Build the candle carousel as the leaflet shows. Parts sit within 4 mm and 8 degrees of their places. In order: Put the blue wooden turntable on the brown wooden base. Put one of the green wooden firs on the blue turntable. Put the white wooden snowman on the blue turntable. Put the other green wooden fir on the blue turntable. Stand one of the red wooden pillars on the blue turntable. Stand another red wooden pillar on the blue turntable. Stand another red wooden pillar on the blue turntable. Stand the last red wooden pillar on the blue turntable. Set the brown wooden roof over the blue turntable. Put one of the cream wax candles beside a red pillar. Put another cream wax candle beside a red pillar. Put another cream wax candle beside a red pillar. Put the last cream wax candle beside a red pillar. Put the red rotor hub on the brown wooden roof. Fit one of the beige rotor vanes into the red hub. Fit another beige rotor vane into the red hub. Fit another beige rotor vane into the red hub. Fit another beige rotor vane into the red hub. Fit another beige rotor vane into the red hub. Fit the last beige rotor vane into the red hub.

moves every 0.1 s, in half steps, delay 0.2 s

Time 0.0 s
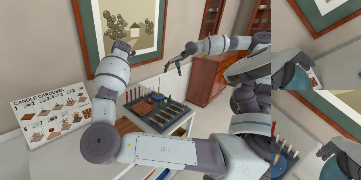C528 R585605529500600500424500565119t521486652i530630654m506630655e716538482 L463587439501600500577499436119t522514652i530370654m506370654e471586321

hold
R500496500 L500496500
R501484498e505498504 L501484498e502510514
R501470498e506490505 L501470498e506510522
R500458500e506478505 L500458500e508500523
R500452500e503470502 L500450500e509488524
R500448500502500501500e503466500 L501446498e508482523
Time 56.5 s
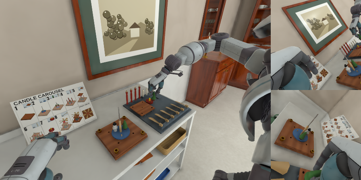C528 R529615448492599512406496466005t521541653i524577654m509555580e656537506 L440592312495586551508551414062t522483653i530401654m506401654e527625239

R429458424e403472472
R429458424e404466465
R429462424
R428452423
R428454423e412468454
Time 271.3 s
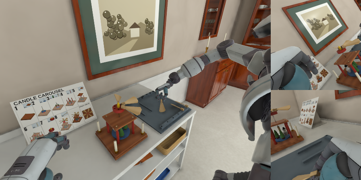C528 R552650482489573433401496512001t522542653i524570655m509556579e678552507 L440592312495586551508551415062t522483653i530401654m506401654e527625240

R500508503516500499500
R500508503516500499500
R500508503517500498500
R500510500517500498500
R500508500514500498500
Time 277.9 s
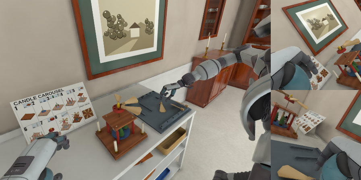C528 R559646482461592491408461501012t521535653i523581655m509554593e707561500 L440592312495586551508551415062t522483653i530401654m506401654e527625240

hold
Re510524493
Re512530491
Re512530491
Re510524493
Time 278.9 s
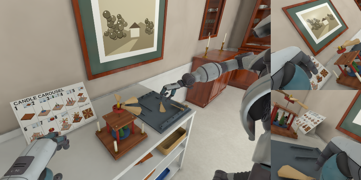C528 R559646482462592491408462501012t521535653i523581655m509554593e712574496 L440592312495586551508551415062t522483653i530401654m506401654e527625240

Re505516494
hold
hold
hold
hold
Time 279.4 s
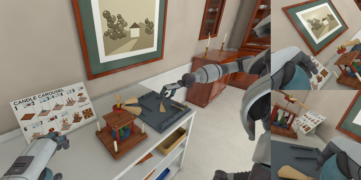C528 R559646481461592491408461501012t521535653i523581655m509554593e714579494 L440592312495586551508551415062t522483653i530401654m506401654e527625240

R494510501i500499500
R489520502500500503500
R483532500
R481538498
R485536496
R488526499
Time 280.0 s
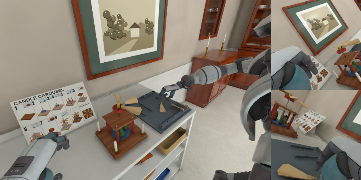C528 R557650482460591491408460501012t521535653i523580655m509554593e712582494 L440592312495586551508551415062t522483653i530401654m506401654e527625240

R494512498
hold
hold
R500500500499502502500t500501500i500497500
Rt500504500i500494500
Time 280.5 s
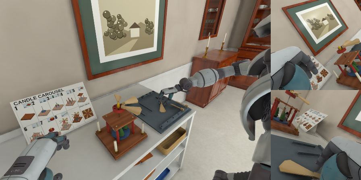C528 R554655481460591491408460501011t521536653i523580655m509554593e709586494 L440592312495586551508551415062t522483653i530401654m506401654e527625240

R500500500500500500500i501494500
Rt500504500i501493500
Rt500504500i501494500
Rt500504500i501494500
Rt500499500i500498499
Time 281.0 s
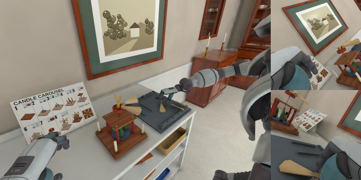C528 R554655481460591491408460501004t522540653i524574655m509554593e709586494 L440592312495586551508551415062t522483653i530401654m506401654e527625240

Rt500505498i501492497m500500499
Rt501512496i502487495m500499496
Rt502517495i503484494
Rm500500496
Rm500500496
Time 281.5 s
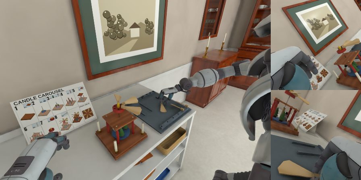C528 R554655481460591491408460501000t521541653i524570655m509554592e709586494 L440592312495586551508551415062t522483653i530401654m506401654e527625240

Rm500500496
Ri502484494m500500496
Rm500500496
R500498500
R500488500m500500496
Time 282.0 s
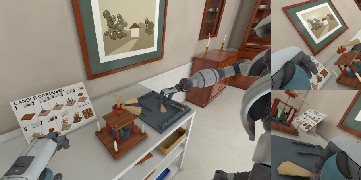C528 R554655481460591491408460501000t521543653i525569655m509554585e709586494 L440592312495586551508551415062t522483653i530401654m506401654e527625240

R500472500
R500452500
R500434500m500501498e508466506
R497412498e507460508
R493398492
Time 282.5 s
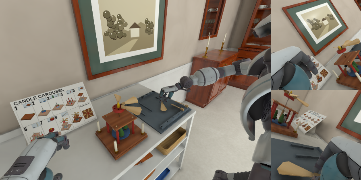C528 R554650481460591491408460501000t521543653i524569655m509554580e710584494 L440592312495586551508551415062t522483653i530401654m506401654e527625240

R484394485498500496500
R474394475496498492500
R463400462496498489500
R453410452496498489500
R443422440496498489500e415506526
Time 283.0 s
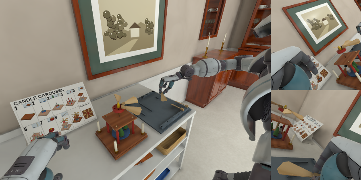C528 R551624478462592490407462501000t521543653i524569655m509555579e709576497 L441592312495586551508551415062t522483653i530401654m506401654e527625240

R436434432497498488500e397506528
R430448427497498488500e382512524
R426462422497498488500e371514518
R423468420495498486500e366510512
R424470418495498486500e362504504
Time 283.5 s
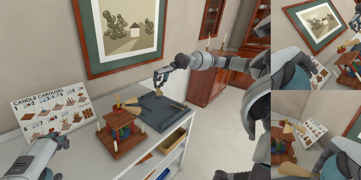C528 R537605462473595486404472501000t521543653i524569655m509555579e686578503 L440592312495586551508551414062t522483653i530401654m506401654e527625240

R424470418495498486500e364500498
R424472418497498488500e363494490
R424470418497498488500e365486484
R424472418495500486500e370484477
R424474418495500486500e370480470
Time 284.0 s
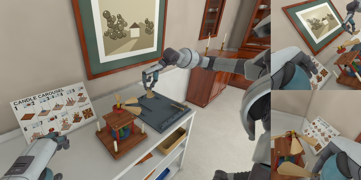C528 R517597441485597481401485500000t521543653i524569655m509555579e649579504 L440592312495586551508551414062t522483653i530401654m506401654e527625240

R424472418496500489500e376478462
R424472418496498489500e381476456
R424472418496498489500e384472451
R424478418496500489500e388470446
R424484418497500490500
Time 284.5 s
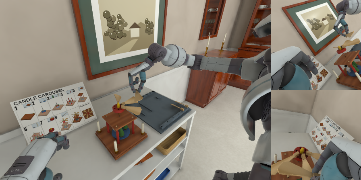C528 R498590419497597477400497500000t521543653i524569655m509555579e616573495 L440592312495586551508551414062t522483653i530401654m506401654e527625240

R426494419498500493500
R430510423498500493500
R449530442
R468546463498502499500
R485548486e493520490
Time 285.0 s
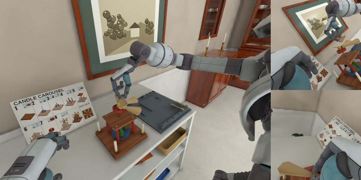C528 R478587398507596474400507499000t521543653i524569655m509555579e589568480 L440592312495586551508551414062t522483653i530401654m506401654e527625240

R495534496
R500518503
hold
Rt503515495i502485495m500501500
hold
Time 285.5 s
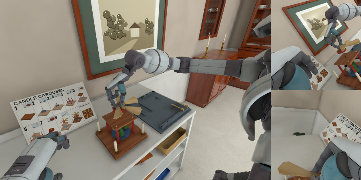C528 R474597393507596473400508500000t521543653i524569655m509555579e585572476 L440592312495586551508551415062t522483653i530401654m506401654e527625240

hold
R502504501498498503500
R503508502496498505500
R503512502
R502510501
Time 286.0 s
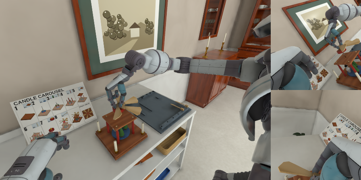C528 R474597393507596473400507499000t522543652i524570655m509556579e585573476 L440592312495586551508551415062t522483653i530401654m506401654e527625240

R500510500
R498510499
R500512500
R501512498
R500510500
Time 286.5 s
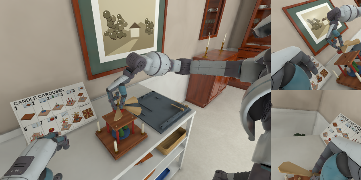C528 R474600393505596472400505499000t522543652i524570655m509556579e587576477 L440592312495586551508551415062t522483653i530401654m506401654e527625240

R500508500
R500506500
hold
hold
Rt502510497i502488496
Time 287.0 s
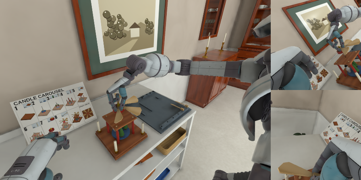C528 R474602393505596472400505499000t522543652i524570655m509556579e587577477 L440592312495586551508551415062t522483653i530401654m506401654e527625240

Rt501503499i501496499
Rt500499500i500501500
hold
Ri500501500
Rt500499500i500501500
Rt500497500i499503500
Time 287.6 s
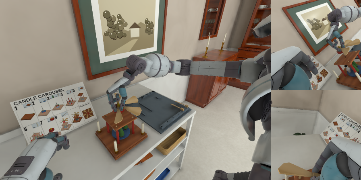C528 R474602393505596472400505499002t522542653i524572655m509556579e587577477 L440592312495586551508551415062t522483653i530401654m506401654e527625240

Rt500492500i499509499m500499503
Rm500499504
Rt500495501i499506500m500499509
R500498500t500499500m500500506
R500488500t500502500
